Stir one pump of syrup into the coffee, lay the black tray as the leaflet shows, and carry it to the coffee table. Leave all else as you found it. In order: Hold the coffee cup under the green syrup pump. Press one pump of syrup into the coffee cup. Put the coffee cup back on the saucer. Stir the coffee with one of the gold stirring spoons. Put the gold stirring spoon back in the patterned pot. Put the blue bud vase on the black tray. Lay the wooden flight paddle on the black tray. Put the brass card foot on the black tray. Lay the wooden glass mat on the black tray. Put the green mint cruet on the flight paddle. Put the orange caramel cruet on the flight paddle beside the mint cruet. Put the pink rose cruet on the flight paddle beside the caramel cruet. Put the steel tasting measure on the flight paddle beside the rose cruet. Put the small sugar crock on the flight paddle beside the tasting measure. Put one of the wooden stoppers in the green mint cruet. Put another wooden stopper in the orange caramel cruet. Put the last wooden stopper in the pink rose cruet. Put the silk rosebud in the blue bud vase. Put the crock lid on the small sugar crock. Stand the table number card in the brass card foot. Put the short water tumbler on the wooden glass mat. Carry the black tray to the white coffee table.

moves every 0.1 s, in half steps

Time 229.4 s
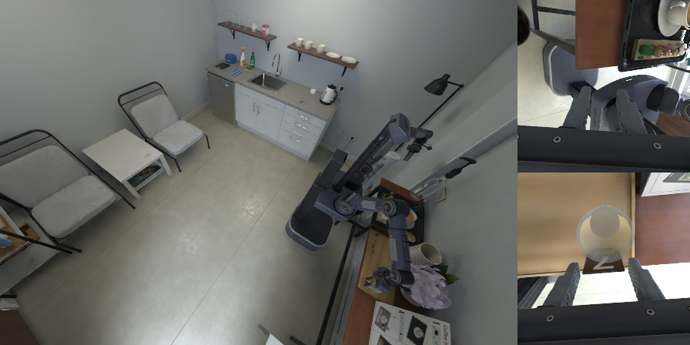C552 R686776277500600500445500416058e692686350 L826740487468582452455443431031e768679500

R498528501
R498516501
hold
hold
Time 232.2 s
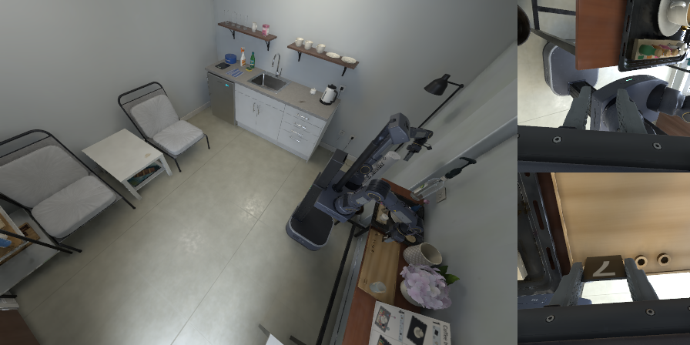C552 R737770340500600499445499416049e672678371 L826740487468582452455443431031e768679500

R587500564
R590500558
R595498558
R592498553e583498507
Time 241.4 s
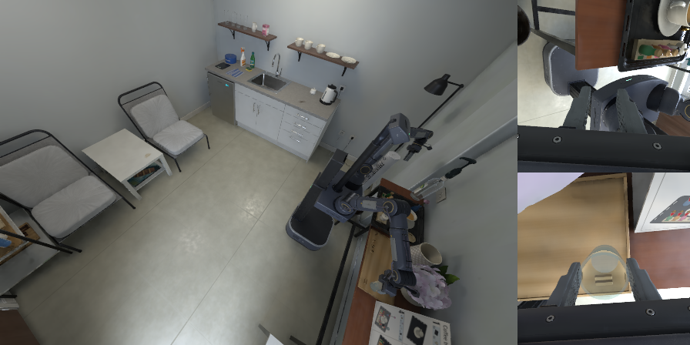C552 R694770272515598490445500416053e693686350 L826740487468582452455443431031e768679500

R443482568500502500500
R452492591
R479496598500502500500
R526498591502504501500
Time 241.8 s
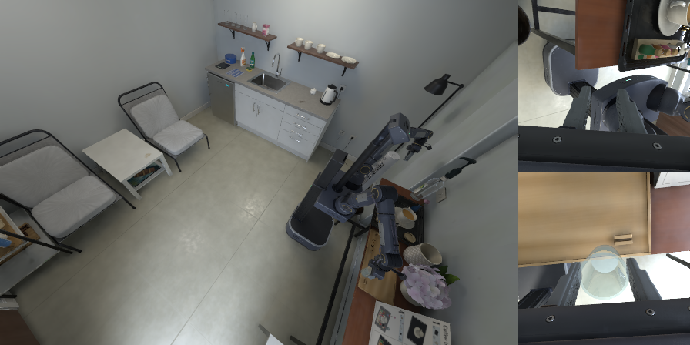C552 R687769291515598490443500418053e678679365 L825740487468582452455443431031e768679500

R566498581502504501500
R585500572502504501500
R590498569500506500500
R588498568
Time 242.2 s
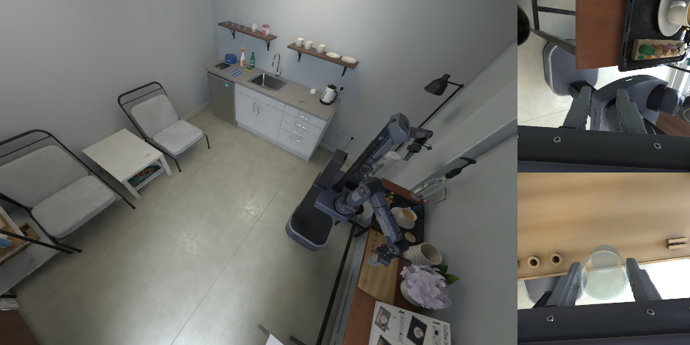C552 R705769306514598489440500420053e665678375 L826740487468582452455443431031e768679500

R590498569501504498500
R590498567501506498500
R591498563
R592500559502504501500
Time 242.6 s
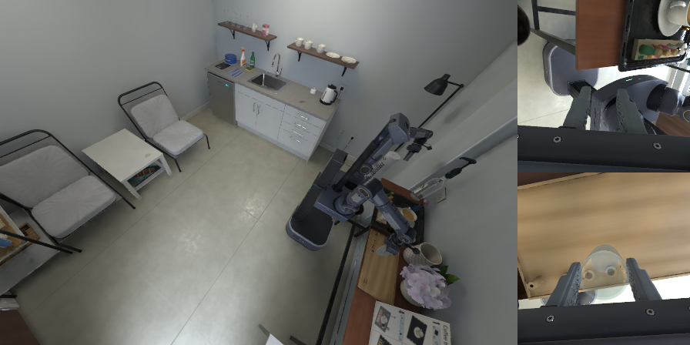C552 R725769319514598489438500422053e664679375 L826740488468582452455443431031e768679499

R595500556502504501500
R598500552501504498500
R601500549501504498500
R602500545501504498500
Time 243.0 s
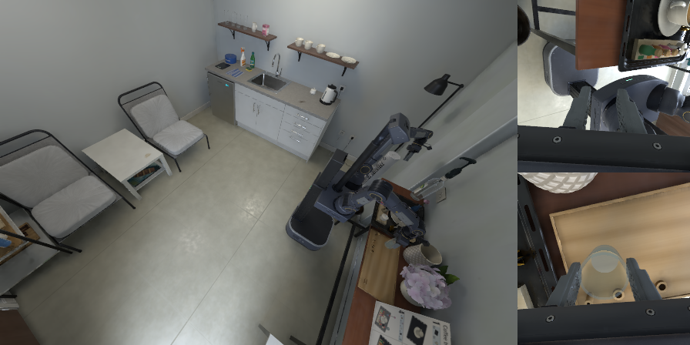C552 R746769330513599489435500424053e674678370 L826740487469582452455443431031e768679500

R601500541501504498500
R604500537
R607500534501502498500
R605500531500504500500e595506502
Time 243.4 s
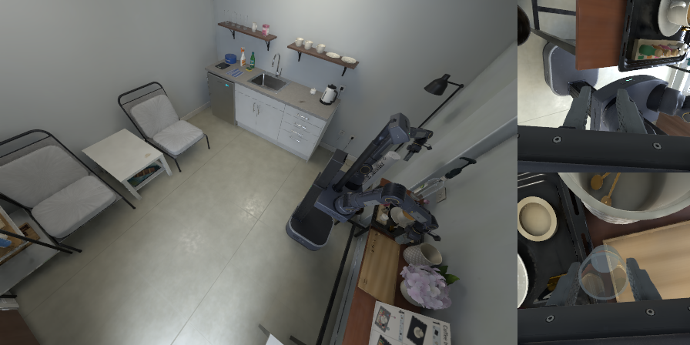C552 R769770338513598489434500425053e692678367 L826740487468582452455443431031e768679500

R604500531
R605500531499502498500
R598500527499502498500
R581500523501502498500
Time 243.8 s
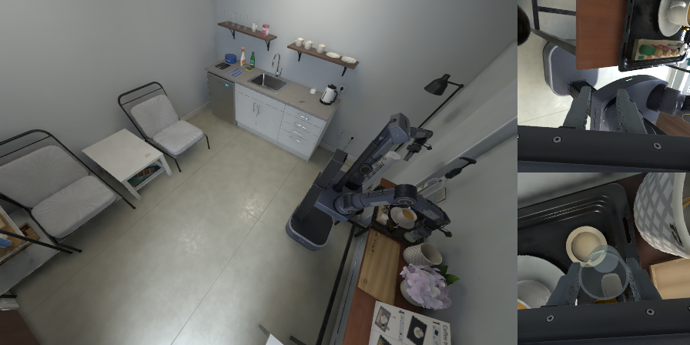C552 R792770344513598488432500427053e712681368 L826740488468582452455443431031e768679500

R558500517
R529498508
hold
hold
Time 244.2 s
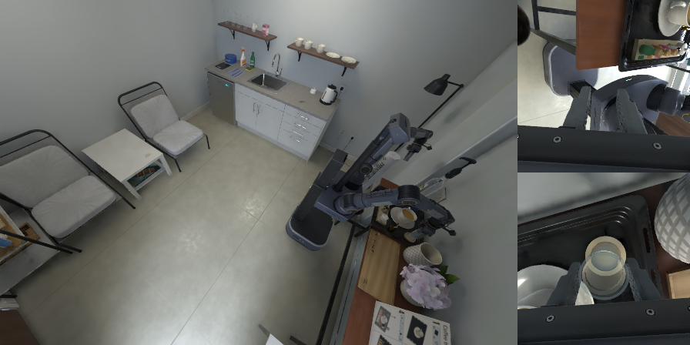C552 R798770346513598488432500427053e719683369 L826740488468582452455443431031e768679500

hold
R496498499500502500500
hold
R496502499
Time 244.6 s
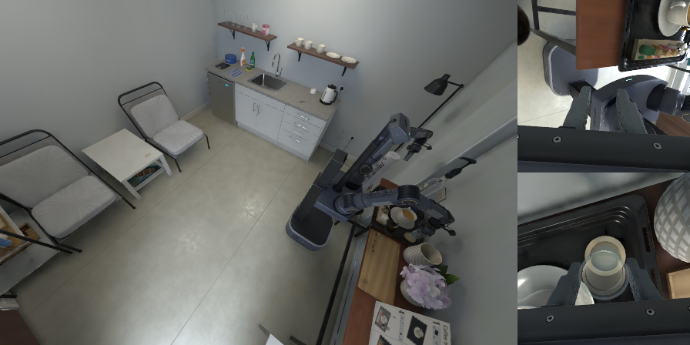C552 R798770346513598488431500427053e719683369 L826740488468582452455443431031e768679500

R496512499
R496518499
R496518499
R496516499
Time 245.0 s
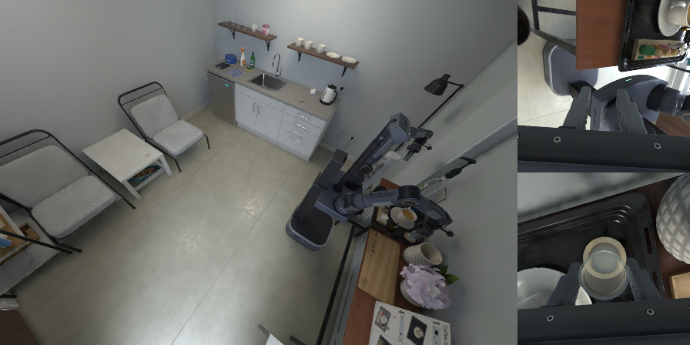C552 R797774345513598488431500427053e720684369 L826740488468582452455443431031e768679500

R496514499
R498512499500500500510
R498506499500500500508
hold
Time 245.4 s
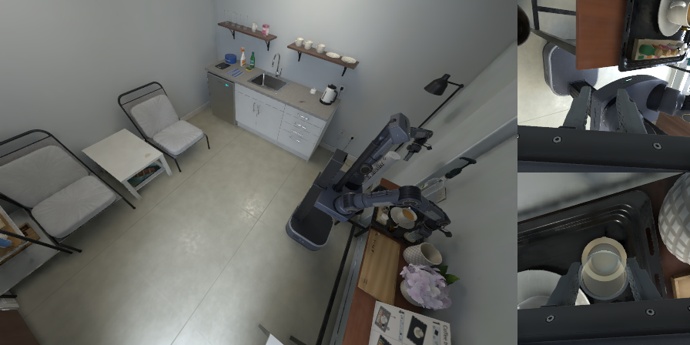C552 R797776345513598488431500427053e721684369 L826740488468582452455443431031e768679500

hold
hold
hold
R498486499 L496504491
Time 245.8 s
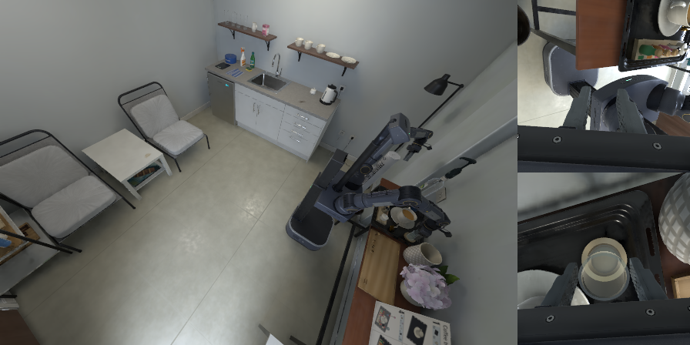C552 R797776345513598488431500427061e721685368 L826740487468582452455443431031e768679500

R498464499 L496516474
R483448508501498498500 L496532453
R457446522504498499500 L495548431
R433460526511496497470 L494558418
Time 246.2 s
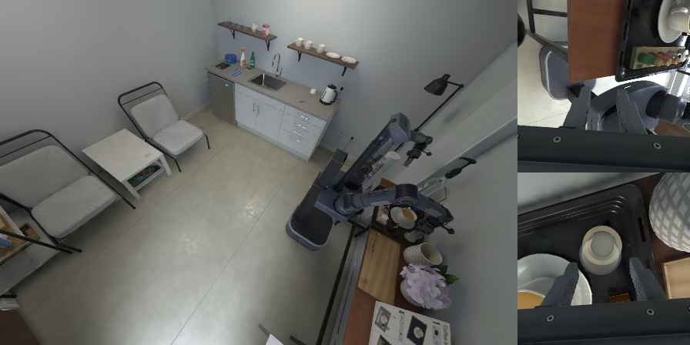C552 R792766348514599490432502427061e714681369 L825748476468582452455443431031e768679499

R420486523521492491500 L495560414
R418506512528490489500 L495560414
R425518501532488488500 L496562412
R437524494535488486500 L498562413
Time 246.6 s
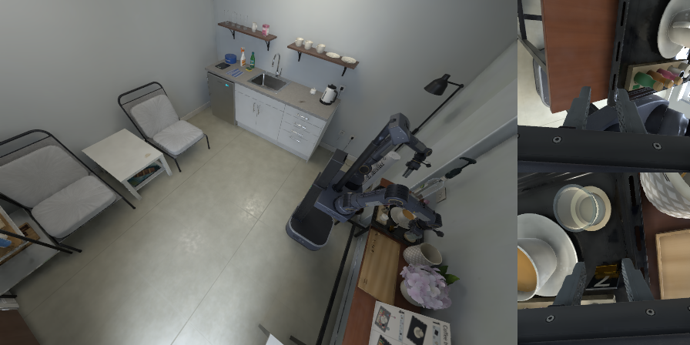C552 R776768350523597512439523424036e696679366 L825762457468582452455443431031e772680495

R443526487535488486500 L497562415
R451530481534488488500 L497558417e535508460
R459536475534486488500 L496558418e537512454
R469538469530488487500 L498552427
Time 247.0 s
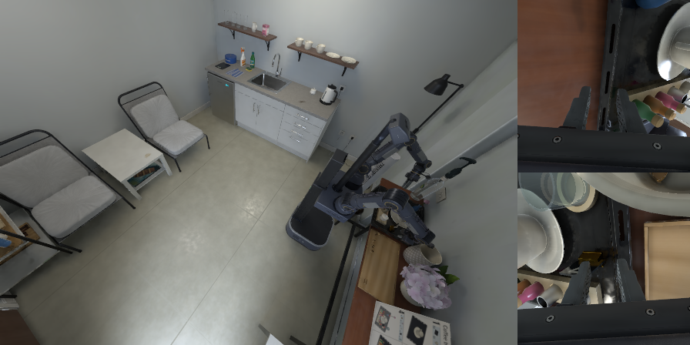C552 R767775346529588538449548428031e693681360 L825775439468582453455443431031e780682487

R477536467526490488500 L498542444
R487524478517492492500 L498522468
R492512490 L497510487
R496500499502500501500 L498500499
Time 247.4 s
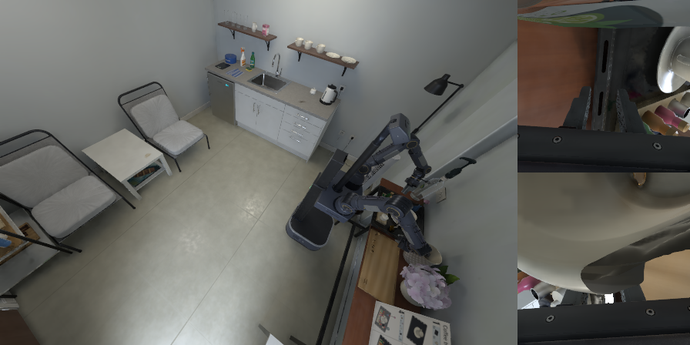C552 R765780341532582548455557431031e696685353 L824780433468582452455443431031e784684482

L497498503498500499500
R499500502500500500500
R499500502
hold
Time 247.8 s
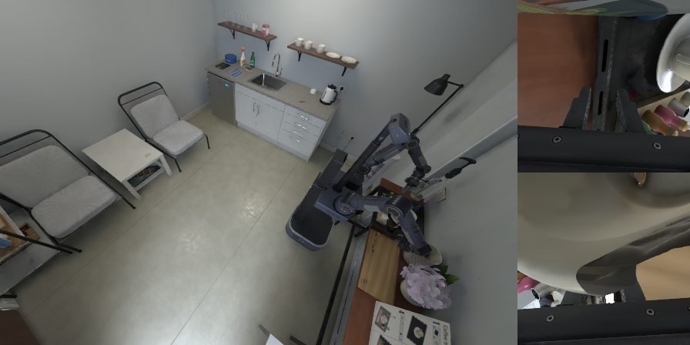C552 R765780342531582548455557432031e696685352 L824780433468582452455442432031e784684483

L499498502
R498498501
hold
hold
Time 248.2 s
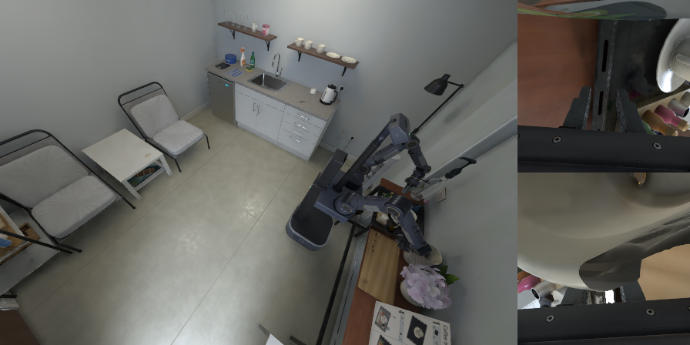C552 R765780342531582548455557432031e696685353 L824780433468582452455442432031e784684483

Re499506504 Le496508501
Re497512505 Le493512502
Re494514507 Le491514504
Re494514507 L498496499e490514506
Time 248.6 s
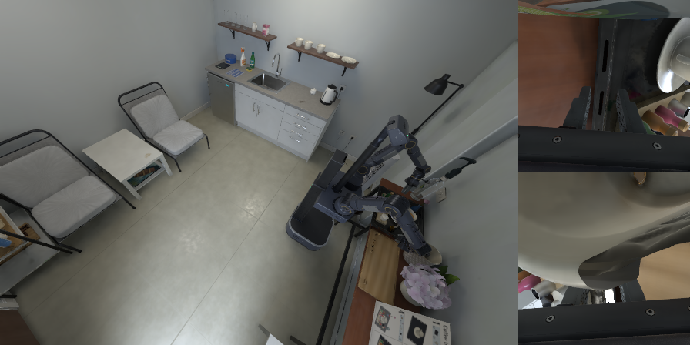C552 R765780342531582548455557432031e695687354 L824780433469582452455443432031e783686483

Re494518507 Le490518506
R498496499e492522508 Le488520505
R498496501e489524510 L499498502e488524507
Re489526510 Le487526509
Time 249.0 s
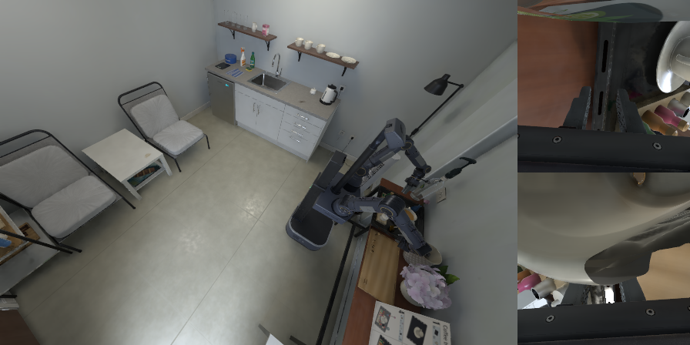C552 R764779341532582548455557432031e693691356 L824780433469582452455443432031e780690485

R499498502e491530510 Le485530509
Re489532510 Le485532509
Re489536510 Le485534509
Re489536510 Le485536509
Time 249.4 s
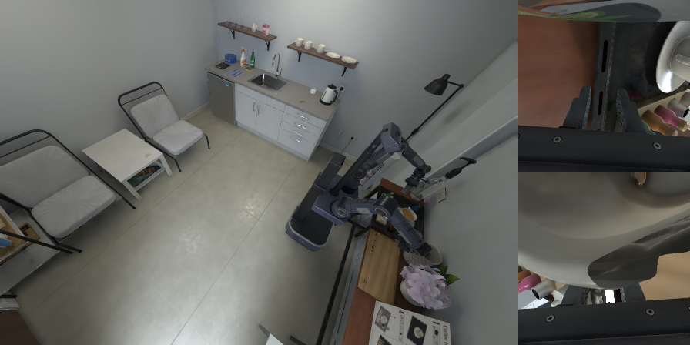C552 R765779341531582548455557432031e691698358 L825779433469582452455443432031e777697487

Re489538510 L498498501e485538509
Re490538508 Le488538507
Re492538508 Le488538507
Re492540508 Le490540506
